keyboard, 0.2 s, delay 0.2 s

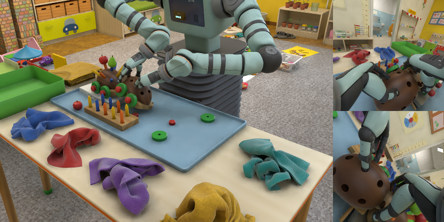R -154 507 1198, -34 93 16, -75 -17 -64, 48, tips 13 -2 104, 13 80 105, 5 36 62. L -96 500 1133, -36 62 70, 83 -13 54, 12, tips 14 -22 104, 14 -56 105, 6 -37 53. Base. Camera 609, 0 47 88, 100 1 0

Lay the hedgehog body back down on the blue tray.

R> r2 s1 x6 thumb 0 7 0 index 0 -6 0 L> x12
